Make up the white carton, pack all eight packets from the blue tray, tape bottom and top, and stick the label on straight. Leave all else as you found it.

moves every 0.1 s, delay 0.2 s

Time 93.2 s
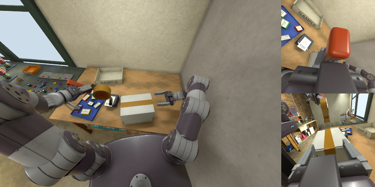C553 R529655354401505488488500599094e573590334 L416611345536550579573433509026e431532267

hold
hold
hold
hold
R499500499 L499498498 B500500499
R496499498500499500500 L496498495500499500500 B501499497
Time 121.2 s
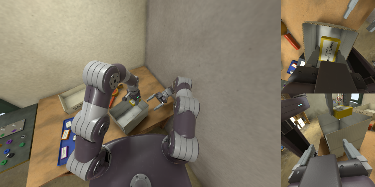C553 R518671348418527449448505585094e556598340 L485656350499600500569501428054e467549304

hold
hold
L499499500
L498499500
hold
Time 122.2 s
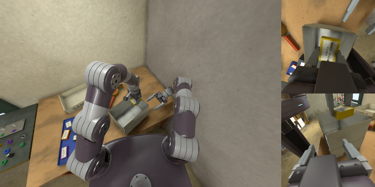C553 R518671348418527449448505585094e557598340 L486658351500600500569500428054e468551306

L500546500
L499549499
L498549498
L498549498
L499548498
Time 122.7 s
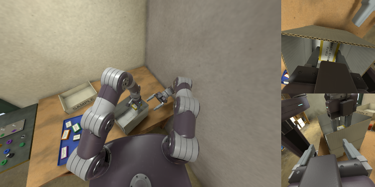C553 R518671348418527449448505586094e556598340 L486683351499600500569500428054e473567317

L499546498
L499538499
L499528498
L499517498
L499508499
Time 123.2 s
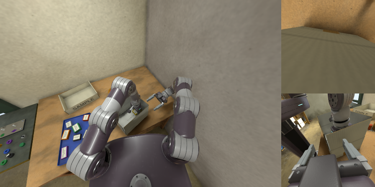C553 R518671348418527449448505586094e556598340 L486706351500600500569500428054e476585323

L499502500501499500512
hold
L500500499500500500500
hold
hold
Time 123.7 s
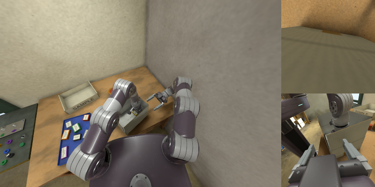C553 R518671348418527449448505585094e556598340 L486708351500600500570500428066e476588324

hold
hold
hold
L498499498
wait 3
L500483499
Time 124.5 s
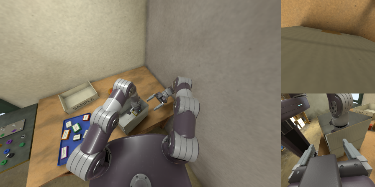C553 R518671348418527449448505585094e557598340 L486708351500600500569500428066e476587324

L500466499
L500451499
L499442499
L499437499
L499436499
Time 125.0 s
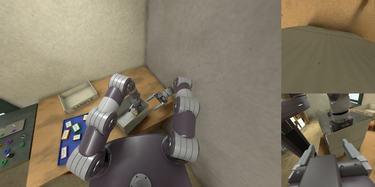C553 R518671348418527449448505585094e556598340 L486689351500600501569501428066e474571319

L497440498499499500500
L492445497499498500500
L476461492499493500500
L459477488499488500500
L447490485499485500500
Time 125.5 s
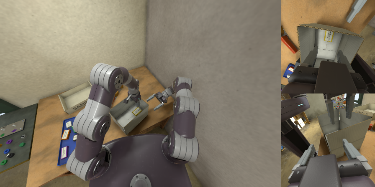C553 R518671348418527449448505585094e556598340 L481660350500600501573501432066e466551306

L441496483499483501503
L438498482500482501500
L438499481500482501500
L439499481500483501500
L438499482500483501500
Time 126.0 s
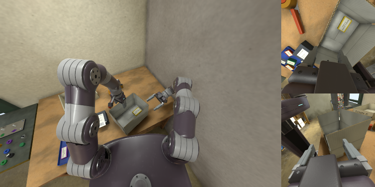C553 R518671348418527449448505585094e557598340 L448658340500600501592500460069e449544301

L438501482499482501500
L438502482499481501500
L439504482500480501500
L439507481500479501500
L440510481500478501500
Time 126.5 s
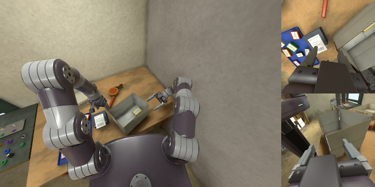C553 R518671348418527449448505585094e557598340 L416659331501600501600499493069e431543297

L440513482499477501500
L442517483499477501500
L444521483500477502500
L445526483500478502500
L447529484500479501500
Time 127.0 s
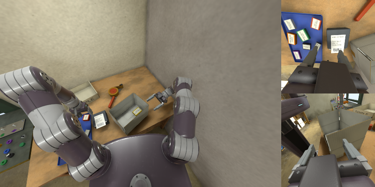C553 R518671349418527449448505586094e557598340 L385669322501600500594499534069e411551295

L449532484500480501500
L451536485500480501500
L460540487500484501500
L471540490500488501500
L485526494500493502500
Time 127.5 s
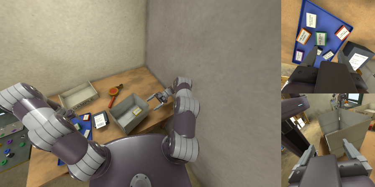C553 R518671349418528449448505586094e557598340 L363686316501600500579499561069e391569294

hold
hold
hold
L500499499500500500500
hold
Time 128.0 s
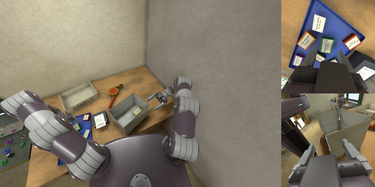C553 R518671349418527449448505585094e557598340 L359692314500600500575500566069e388575294

L499506498
L498518496
L498526496500499500500
L499527497
L500523498
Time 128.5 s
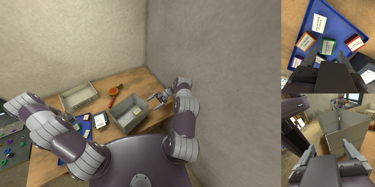C553 R518671349418527449448505585094e557598340 L358699313500600500575500566069e385581295

L501518499
L501511499
hold
hold
L501499499500500500497
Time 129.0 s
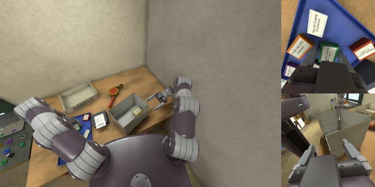C553 R518671348418528449448505585094e557598340 L358708313500600500575500567069e384588296

L501499499500500500496
L500499500500500500497
hold
L501499499500500500497
hold
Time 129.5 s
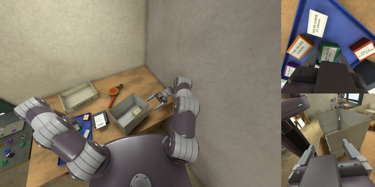C553 R518671349418527449448505585094e557598340 L358708313500600500575500567059e384589296

L501499499500500500497
hold
L500499499500500500497
hold
L501499499500500501497
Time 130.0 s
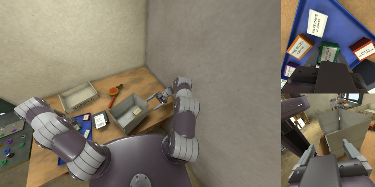C553 R518671348418527449448505585094e557598340 L358708313500600500575500567054e384589296

hold
hold
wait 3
L502499499
hold
hold
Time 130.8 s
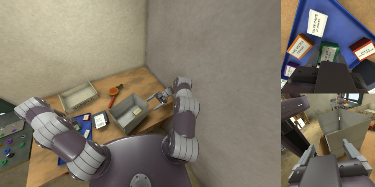C553 R518671349418527449448505585094e557598340 L358708313500600500575500567053e384588296

hold
L501486500
L502472500500501500500
L510459502500504500500
L520451504500508500500
L531450506500512500500
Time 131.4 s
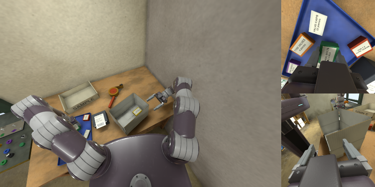C553 R518671348418528449448505585094e558598340 L359701313500600500575500566053e387579295

L540453507500516499500
L544458508500518499500
L546459509500519499500
L548463509500520499500
L550465510500521499500
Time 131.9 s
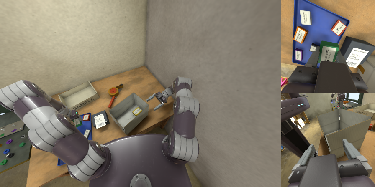C553 R518671348418527449448505585094e557598340 L380674318499600500591501540053e404556295

L552469510500521499500
L554473511500522499500
L556477511500523499500
L557481511500523499500
L557486511500522499500
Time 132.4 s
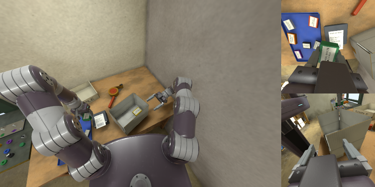C553 R518671348418527449448505585094e557598340 L405660323499600500600501506053e426542292

L558490511500521499500
L560494511500521499500
L560497512500521499500
L560498512500521499500
L561499512500521498500
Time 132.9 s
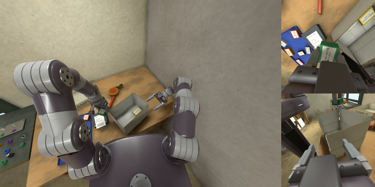C553 R518671349418527449448505585094e557598340 L436655330499600499594501466053e443540293

L560500511501521498500
L558502511501520499500
L547512508500517499500
L534522506500512498500
L517517503500506498500
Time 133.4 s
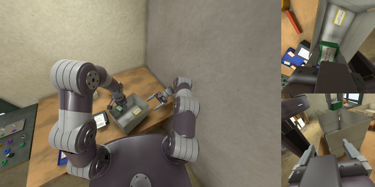C553 R518671349418527449448505585094e556598340 L468657337498600500573501432053e459544298

L505506500
hold
hold
hold
hold
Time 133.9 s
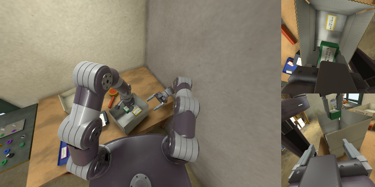C553 R518671348418527449448505585094e557598340 L473662338500600500570500428053e462547301

L499499500
L498499500
hold
L499498499
hold
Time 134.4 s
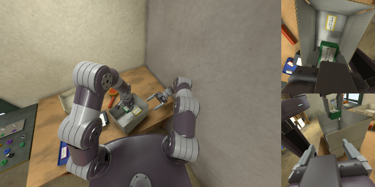C553 R518671348418527449448505585094e557598340 L473662338500600500570500428053e462547301

hold
L499520499
L499542499
L499551499
L499550499
L499550497
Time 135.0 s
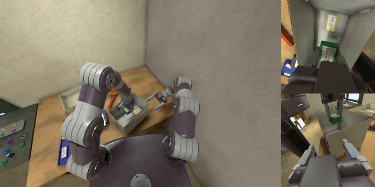C553 R518671348418527449448505586094e557598340 L473676339500600499570499428053e464557310

L499548497501500500500
L499544498
L499540498
L499529498
L499517498
